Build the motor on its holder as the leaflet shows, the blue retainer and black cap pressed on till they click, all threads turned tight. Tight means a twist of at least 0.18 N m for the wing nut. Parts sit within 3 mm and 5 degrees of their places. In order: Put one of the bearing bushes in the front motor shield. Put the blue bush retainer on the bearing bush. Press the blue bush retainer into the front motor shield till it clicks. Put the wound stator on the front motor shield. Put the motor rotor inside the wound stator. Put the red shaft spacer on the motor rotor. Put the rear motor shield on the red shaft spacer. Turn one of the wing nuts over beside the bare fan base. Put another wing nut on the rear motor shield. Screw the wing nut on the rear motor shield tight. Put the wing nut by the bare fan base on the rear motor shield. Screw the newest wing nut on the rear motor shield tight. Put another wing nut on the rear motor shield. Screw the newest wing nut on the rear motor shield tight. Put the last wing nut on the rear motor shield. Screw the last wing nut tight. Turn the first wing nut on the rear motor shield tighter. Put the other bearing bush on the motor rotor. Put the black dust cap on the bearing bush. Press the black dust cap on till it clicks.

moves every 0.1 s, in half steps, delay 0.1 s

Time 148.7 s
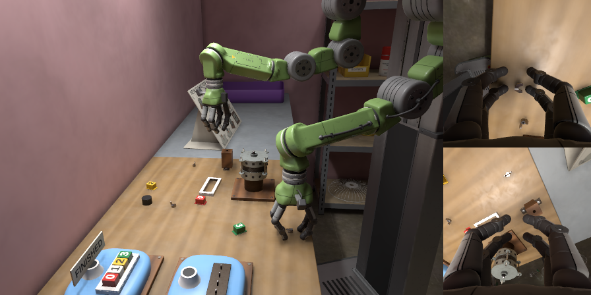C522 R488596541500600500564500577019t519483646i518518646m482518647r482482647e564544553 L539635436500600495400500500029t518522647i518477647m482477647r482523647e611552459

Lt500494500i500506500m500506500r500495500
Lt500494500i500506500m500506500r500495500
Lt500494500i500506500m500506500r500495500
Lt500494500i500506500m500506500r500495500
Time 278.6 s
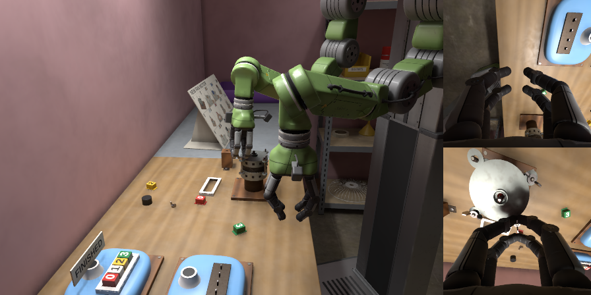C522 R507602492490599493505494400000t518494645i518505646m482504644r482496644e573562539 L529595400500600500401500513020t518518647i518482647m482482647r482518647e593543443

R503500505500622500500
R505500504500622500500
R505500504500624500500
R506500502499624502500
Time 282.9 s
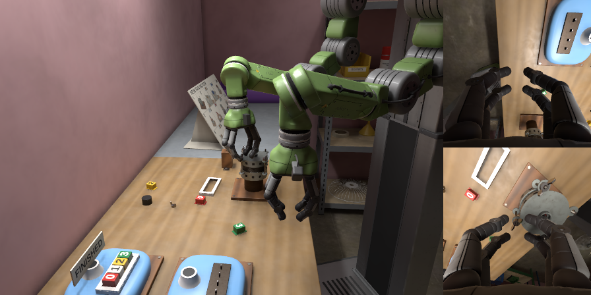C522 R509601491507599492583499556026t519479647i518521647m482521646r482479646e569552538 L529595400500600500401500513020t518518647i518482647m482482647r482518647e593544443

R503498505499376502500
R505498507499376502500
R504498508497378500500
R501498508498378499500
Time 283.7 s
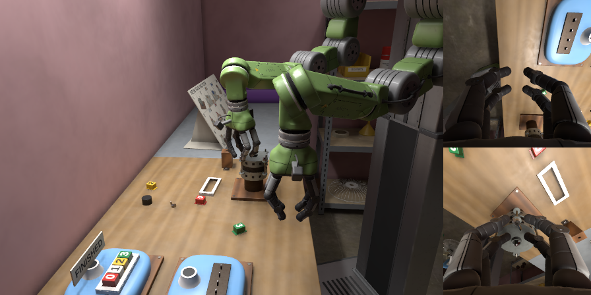C522 R509602493507599507429500570021t519482647i518518647m482519646r482481646e567541534 L529595400500600500401500513020t518518647i518482647m482482647r482518647e593544443

R502498504t500505500i500494499m500496500r500505500
R503498503500496500500t500505500i500494500m500496500r500505500
Rt500505500m500496500r500505500
Rt500505500i500495500m500495500r500505500
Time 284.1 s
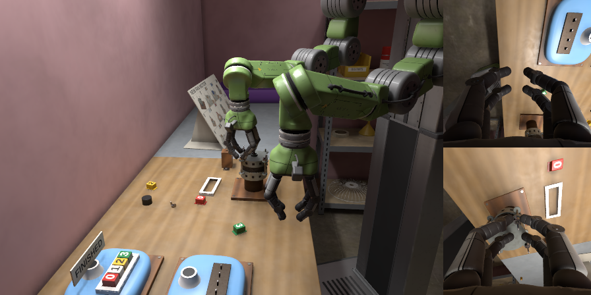C522 R509601494505599510410500544008t519488647i518512646m482515646r482487647e568540534 L529595400500600500401500513020t518518647i518482647m482482647r482518647e593544443

Rt500505500i500495500r500505500
R502498501499508502500t499500500i500495500m500495500r500505500
R503498500499550502500t500499500i500500499m500495500r500505500e494498501 Le498502499
R506500499500594500500i500500499m500495500
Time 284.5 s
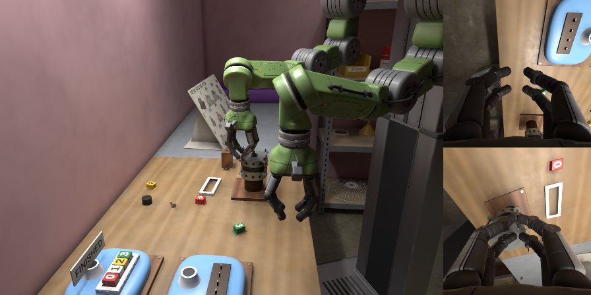C522 R509601494504599509411500545001t518491647i518508647m482510646r482492647e568540534 L529595400500600500401500513020t518518647i518482647m482482647r482518647e593544443

R505500497500618500500t500503499i500497499m500499499r500502499
R503500497500622500500t500522489i500472485m500475485r500526484
R503500497500624500500t500537475i500453462m500456463r500545461
R502500494500624500500t501544462i500447440m500448443r500551441
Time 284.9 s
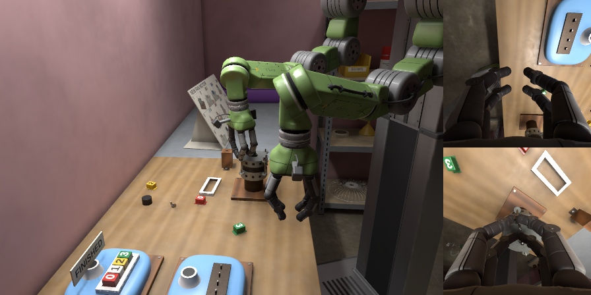C522 R510601493509599504466500594000t518491647i518506646m482507646r482495646e567543535 L529595400500600500401500513020t518518647i518482647m482482647r482518647e593544443

R502498494499622502500t501541464m500449445r500550443
R499498494499622502500t500540465i500447440
R497498495499624502500t499539466r500550444
R495498496500624500500
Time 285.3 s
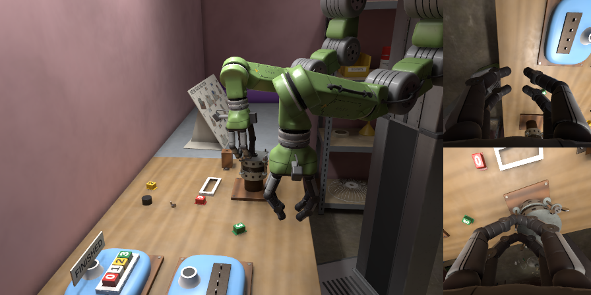C522 R510602491509599495552500586000t519494645i518506646m482505645r482497645e569549537 L529595401500600500401500513020t518518647i518482647m482482647r482518647e593544443

R494498498499622502500
R493498499499622502500
R493498502499622502500
R493496502500624500500
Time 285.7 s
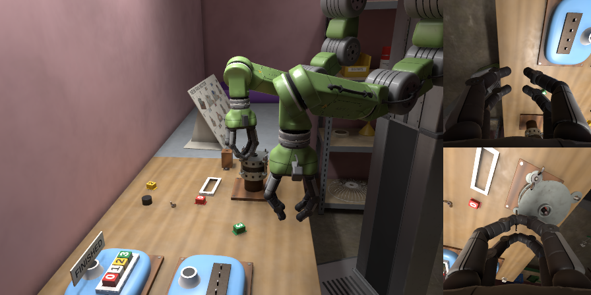C522 R509602490502599490599500514000t519495645i518506646m482505645r482497645e571555538 L529595400500600500401500513020t518518647i518482647m482482647r482518647e593544443

R495496503500624500500
R495496506502624501500
R496496507502624501500
R498496509500622500500t500539467i500447439
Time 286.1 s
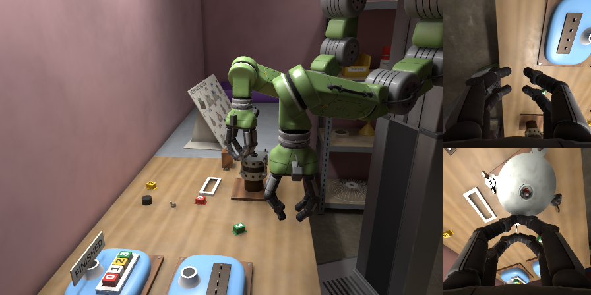C522 R507602490493600493574500432000t518495645i518506646m482505645r482497645e572559538 L529595400500600500401500513020t518518647i518482647m482482647r482518647e593544443

R500496510500622500500
R501496508500624500500
R502496510502624501500
R505496509502622501500
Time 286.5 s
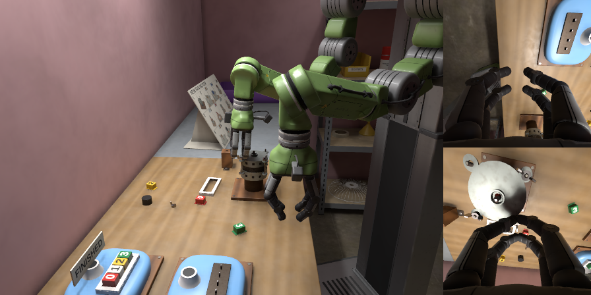C522 R506602492490600500494500400000t518494645i518505646m482505645r482497645e572561537 L529595400500600500401500513020t518518647i518482647m482482647r482518647e593544443

R505496509500622500500
R506496508500624500500
R508496506500624500500
R509496505500622500500
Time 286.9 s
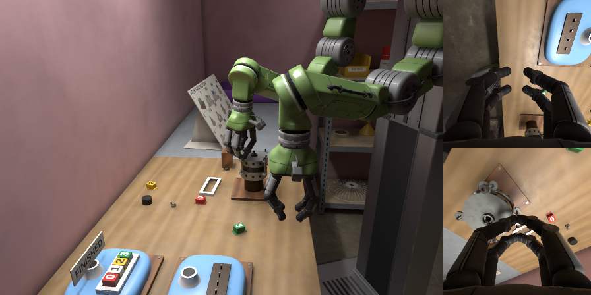C522 R507602493494599508419500441000t518494645i518505646m482505645r482497645e570561534 L529595400500600500401500513020t518518647i518482647m482482647r482518647e593544443

R509496505500622500500
R510496503500614500500t500531478i500453458m500457463r500543462
R507496504500574500500t500512494i500480490m500482491r500518490
R505496504498530499500t500499500i500500501m500500501r500500501
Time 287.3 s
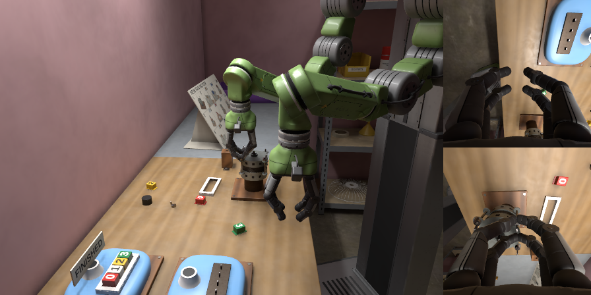C522 R509602494502599510403500523000t518494645i518505646m482505645r482497645e567561533 L529595400500600500401500513020t518518647i518482647m482482647r482518647e594544443

Rt500499500i500501500m500501500r500499500
Rt500499499i500502499m500501499r500499499
Rt500499499i500502499m500501499r500499499
Rt500495500i500506500m500505500r500494500
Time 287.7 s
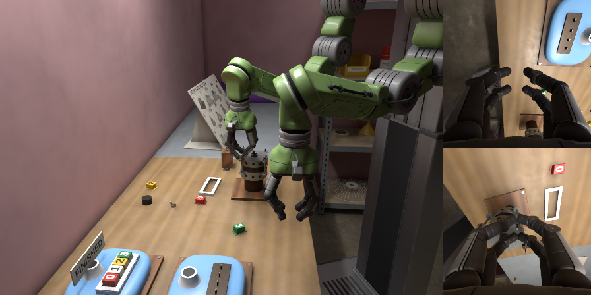C522 R509601494504599509407500536001t518491646i518508647m482508646r482494646e566561533 L529595400500600500401500513020t518518647i518482647m482482647r482518647e594544443

Rt500488501i500514500m500511501r500487501
R502498501i500512500m500511501r500487501
hold
Ri500502500r500495500
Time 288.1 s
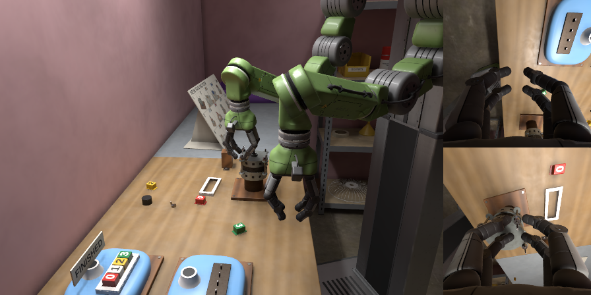C522 R509602494504599509407500536021t518481646i518518646m482517646r482484646e566561533 L529595400500600500401500513020t518518647i518482647m482482647r482518647e593544443

Rm500502500
hold
hold
R499500502500450500500
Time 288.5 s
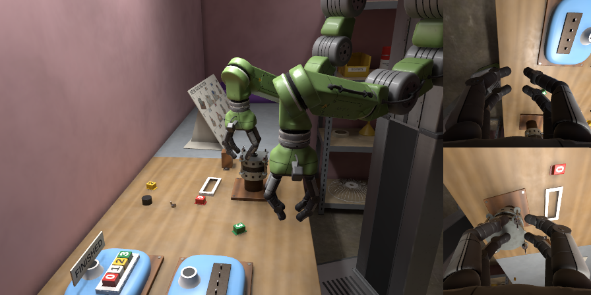C522 R509602494504599509407500536026t518479646i518521646m482520646r482479646e566561533 L529595400500600500401500513020t518518647i518482647m482482647r482518647e593544443

R496500499502402501500
R496498499499378502500
R497498500499378502500
R497498500500378500500
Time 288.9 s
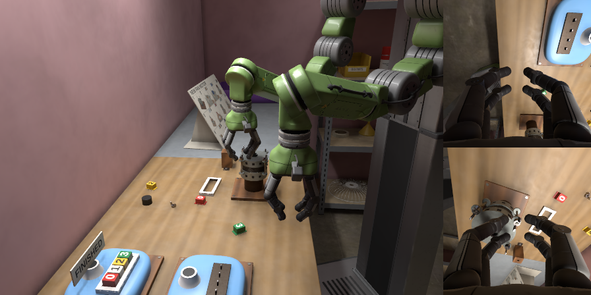C522 R508602493498599510402500481026t518479646i518521646m482521646r482479646e568561533 L529595400500600500401500513020t518518647i518482647m482482647r482518647e593544443

R498500499500378500500
R498500499500376500500
R500498497500376500500
R501498498500378500500
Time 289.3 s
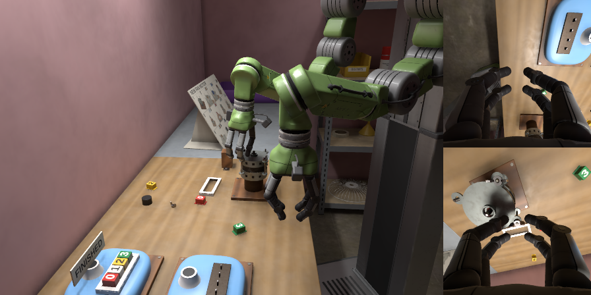C522 R507602493490599504463500407026t518479646i518521646m482521646r482479646e571562535 L529595400500600500401500513020t518518647i518482647m482482647r482518647e593544443

R501498498500378500500
R503500500500378500500
R504498498500378500500
R504500498500378500500
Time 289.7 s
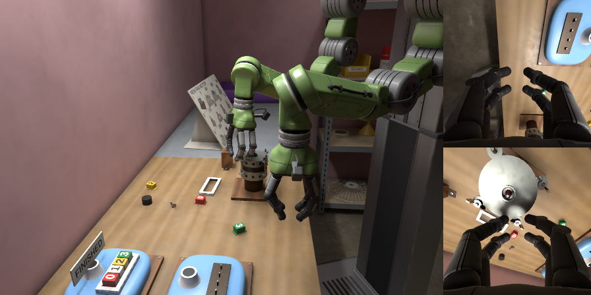C522 R507602492491599496538500408026t518479646i518521646m482521646r482479646e573561538 L529595400500600500401500513020t518518647i518482647m482482647r482518647e593544443

R504498498500378500500
R506500499500378500500
R507498501500376500500
R506498502500376500500
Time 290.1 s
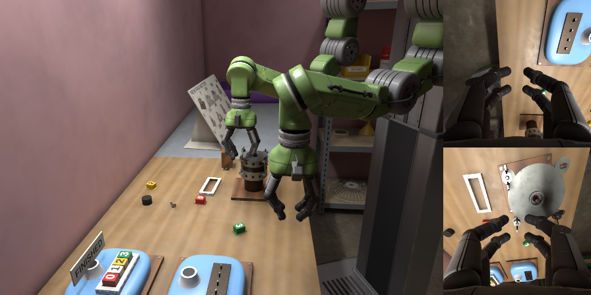C522 R508602491498600490598500481026t518479646i518521646m482521646r482479646e571559539 L529595400500600500401500513020t518518647i518482647m482482647r482518647e593544443

R506498502498378499500
R506498502498378499500
R506498505499376502500
R506498505499376502500
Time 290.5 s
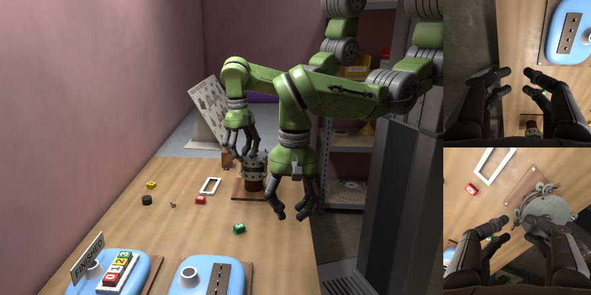C522 R509602491507599492577499564026t518479646i518521646m482521646r482479646e569554538 L529595400500600500401500513020t518518647i518482647m482482647r482518647e593544443

R505498507500376500500
R502498507500378500500
R502498507500378500500
R501498506500378500500
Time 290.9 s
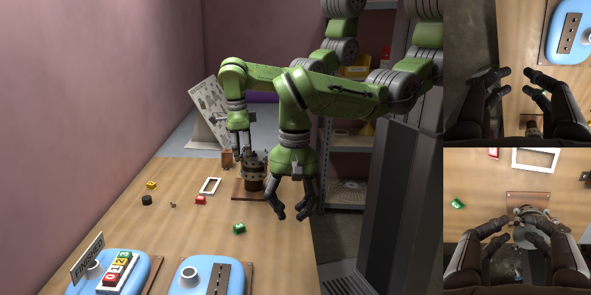C522 R510602492511599501499499600026t518479646i518521646m482521646r482479646e567548535 L529595400500600500401500513020t518518647i518482647m482482647r482518647e593544443

R499498507499376502500t500502500i500498500m500498500r500502500
R501498508500376500500t500504500i500496500m500495500r500504500
R502500510500386500500t500504500r500504500
R502500507500428500500t500504500i500496500m500495500r500504500
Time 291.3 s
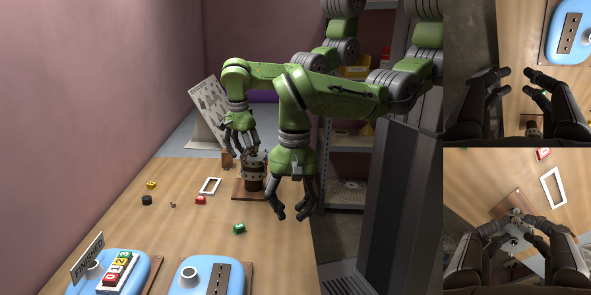C522 R509602493507599508429499570022t518481646i518519646m482519646r482481646e567543534 L529595400500600500401500513020t518518647i518482647m482482647r482518647e593544443

R502498504500472500500t500504500i500496500m500495500r500504500
R500498503t500504500i500496500m500495500r500504500
Rt500504500i500496500m500495500r500504500
Rt500504500i500496500m500495500r500504500
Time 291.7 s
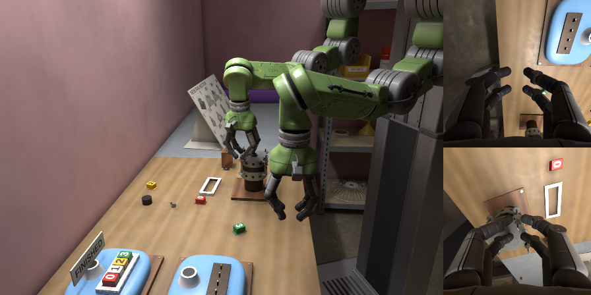C522 R509602494504599510410499544011t518487646i518514646m482513646r482486646e568541534 L529595400500600500401500513020t518518647i518482647m482482647r482518647e593544443

Rt500504500i500496500m500495500r500504500
Rt500504500i500496500m500495500r500505500
Rt501500500i500496500m500495500r500505500
R502498501500510500500i500496500r500505500
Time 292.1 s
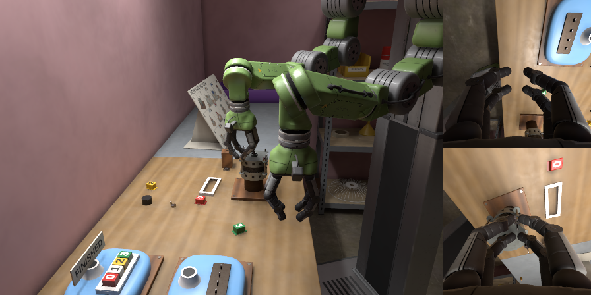C522 R509602494504599510410499544003t518490647i518509646m482507647r482491646e568542534 L529595400500600500401500513020t518518647i518482647m482482647r482518647e593544443

R503500500500554500500t500499500i500496500r500505500
R507500498499598502500t500502500i500499500m500497499r500502499
R505500497499618502500t500521489i500474484m500471482r500528482
R505500497500622500500t500538474i500456462m500453458r500546459
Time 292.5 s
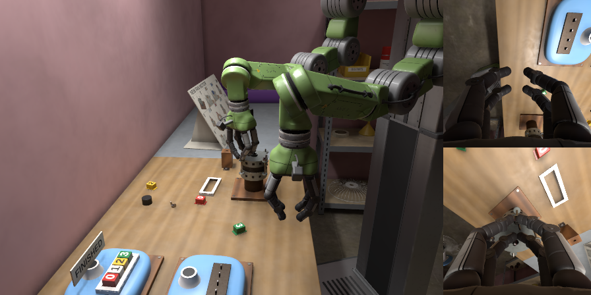C522 R510602493508599507439499580002t518489647i518507646m482506647r482493647e568543534 L529595400500600500401500513020t518518647i518482647m482482647r482518647e593544443

R503500497498624499500t500543464i500449443m500448440r500552442
R502498494500624500500t500539466r500551444
R499498494500622500500m500449442
R499496494499622502500t500538467
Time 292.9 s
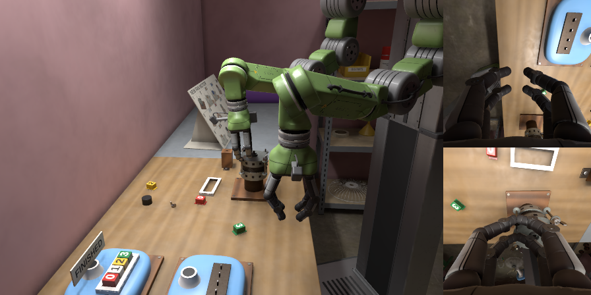C522 R510602492510599499523499597000t519494644i518505645m482504645r482495645e567548536 L529595400500600500401500513020t518518647i518482647m482482647r482518647e593544443

R498496496499622502500t500538468i500449444
R497496497500624500500
R496496499500624500500
R494496501500624500500
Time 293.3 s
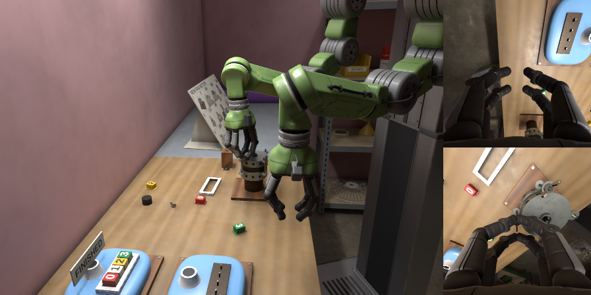C522 R509602490505599491590499544000t519494644i518505645m482504645r482495645e569555538 L529595400500600500401500513020t518518647i518482647m482482647r482518647e593544443

R494496501500624500500
R495496503502624501500
R495496503502622501500
R495496506500622500500
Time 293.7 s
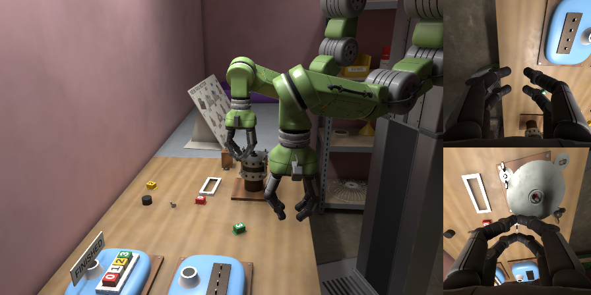C522 R508602490497599490595499468000t518494644i518505645m482504645r482495645e571560538 L529595400500600500401500513020t518518647i518482647m482482647r482518647e593544443

R496496507500624500500
R498496509502624501500
R500496510502624501500
R500496510500624500500
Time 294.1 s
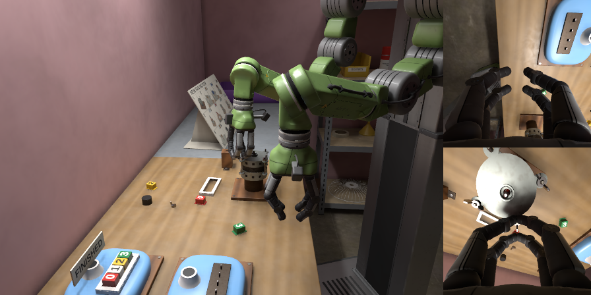C522 R506602491490599497525500403000t518494644i518505645m482504645r482495645e572562538 L529595400500600500401500513020t518518647i518482647m482482647r482518647e593544443

R502496510500622500500
R502496510500622500500
R505496509500624500500
R506496508500624500500
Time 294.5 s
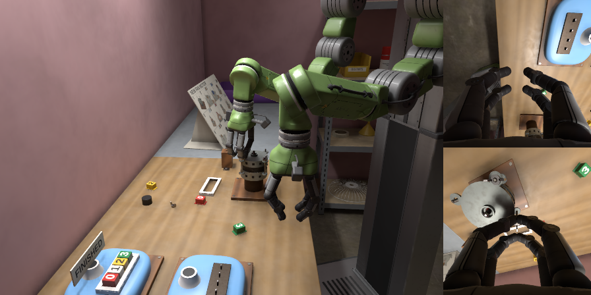C522 R506602493491599505450500413000t518494644i518505645m482504645r482495645e571563535 L529595400500600500401500513020t518518647i518482647m482482647r482518647e593544443

R508496506500622500500
R508496506500622500500
R509496505500624500500
R509496502500612500500t500529480i500458464m500457463r500542465
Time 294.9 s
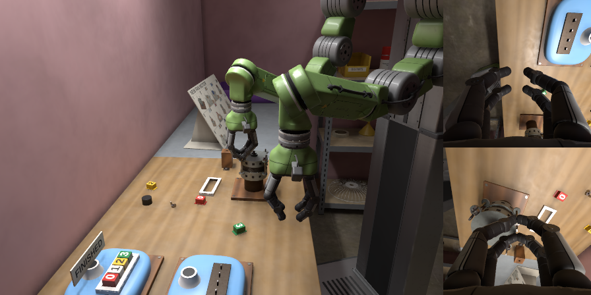C522 R508602494498599510401500483000t518494644i518505645m482504645r482495645e568562533 L529595400500600500401500513020t518518647i518482647m482482647r482518647e593544443

R506496502500568500500t500509496i500485493m500485493r500515493
R505496504500526500500t500499500i500500501m500500501r500500501
Ri500501500m500501500r500499500
Rt500499499i500502499m500501499r500499499
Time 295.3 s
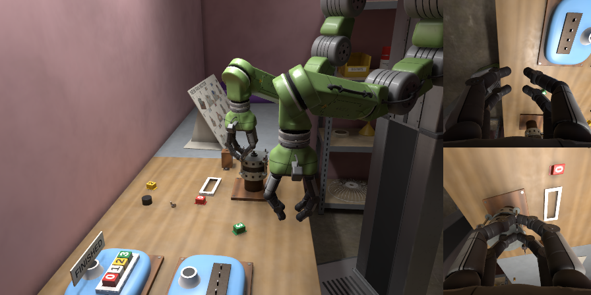C522 R509602494503599510407499536000t519492646i518507646m482506647r482493646e566562532 L529595400500600500401500513020t518518647i518482647m482482647r482518647e594544443

Rt500499499i500502499m500501499r500499499
Rt500494500i500507500m500507500r500494500
Rt500487501i500513501m500513500r500488501
Rt500489501i500511501m500513500
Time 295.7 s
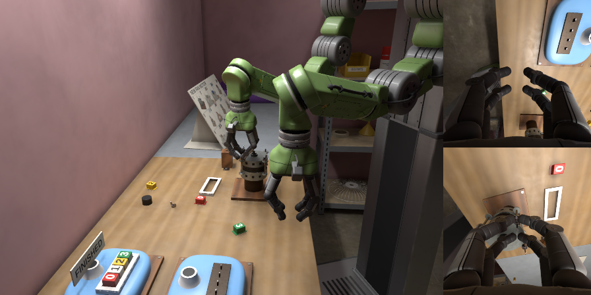C522 R509602494503599510407499536008t518488645i518511646m482510646r482490646e566562532 L529595400500600500401500513020t518518647i518482647m482482647r482518647e593544443

Rt500494501
Rr500496500
hold
hold
hold
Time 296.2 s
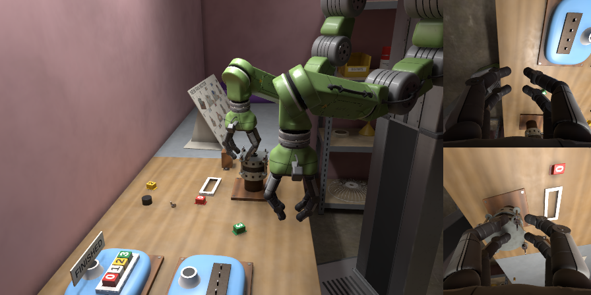C522 R509602494503599510407499536026t518479646i518521647m482521646r482480646e566562532 L529595400500600500401500513020t518518647i518482647m482482647r482518647e593544443

R497496500498450499500
R494496498500402497500
R496498499500380500500
R497500500500378500500
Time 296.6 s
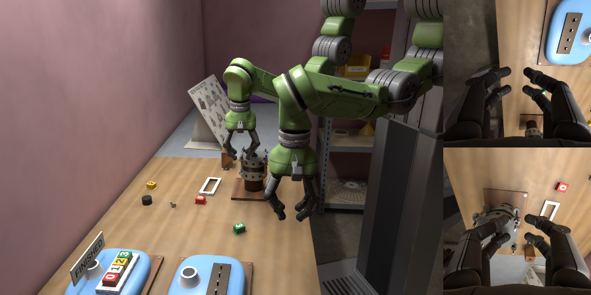C522 R508602493500599511400501492026t518479646i518521647m482521646r482479646e567561532 L529595400500600500401500513020t518518647i518482647m482482647r482518647e593544443

R497498500500376500500
R498498499500378500500
R500498500500378500500
R500498497500378500500
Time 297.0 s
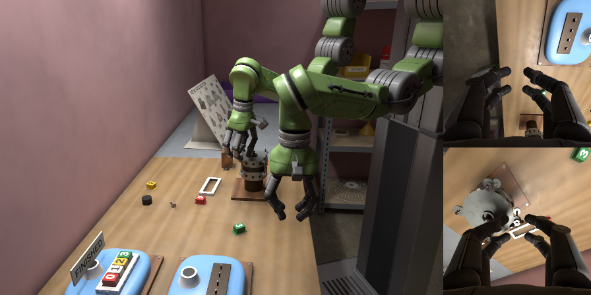C522 R507602493492599507434500424026t518479646i518521647m482521646r482479646e570562534 L529595400500600500401500513020t518518647i518482647m482482647r482518647e593544443

R500498497500378500500
R501500498500378500500
R503500500500378500500
R504498498500378500500
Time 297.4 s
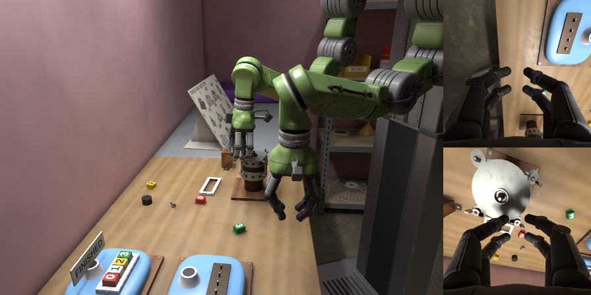C522 R507602492490599498527501404026t518479646i518521647m482521646r482479646e572562537 L529595400500600500401500513020t518518647i518482647m482482647r482518647e593544443

R504498498500376500500
R506498499500378500500
R506500499500378500500
R506498499500376500500
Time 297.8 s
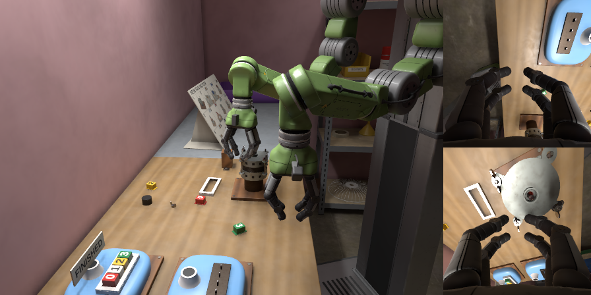C522 R508602491495599491592500460026t518479646i518521647m482521646r482479646e572561539 L529595400500600500401500513020t518518647i518482647m482482647r482518647e593544443

R506498502500376500500
R507498504500378500500
R507500504500378500500
R506498505500376500500
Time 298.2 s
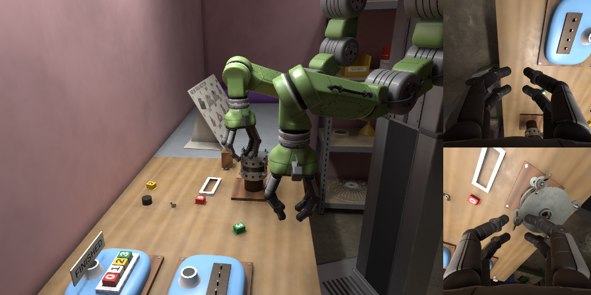C522 R509602491505599491589500546026t518479646i518521647m482521646r482479646e570557538 L529595400500600500401500513020t518518647i518482647m482482647r482518647e593544443

R503498505500376500500
R503498505500376500500
R503498505498378499500
R502498507498378499500
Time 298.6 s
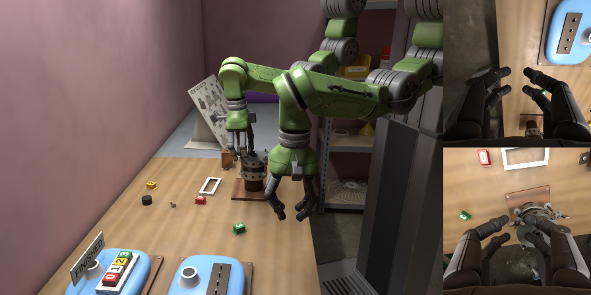C522 R509602491510599497531500595026t518479646i518521647m482521646r482479646e567550536 L529595400500600500401500513020t518518647i518482647m482482647r482518647e593544443

R501498508499376502500
R501500508499376502500t500502500i500497500m500498500r500502500
R501500508500378500500t500504500i500495500m500496500r500505500
R501498508500386500500t500504500
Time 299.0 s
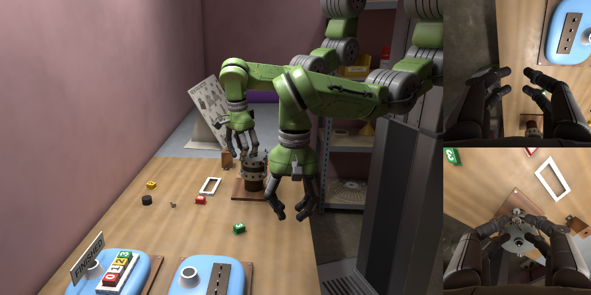C522 R509602493508599506437500578023t518480646i518519647m482520646r482480646e567545534 L529595400500600500401500513020t518518647i518482647m482482647r482518647e593544443

R502498507500426500500t500504500i500495500m500496500r500505500
Rt500504500i500495500m500496500r500505500e500482500 Le498502499
Rt500504500i500495500m500496500r500505500
Rt500504500i500495500m500496500r500505500
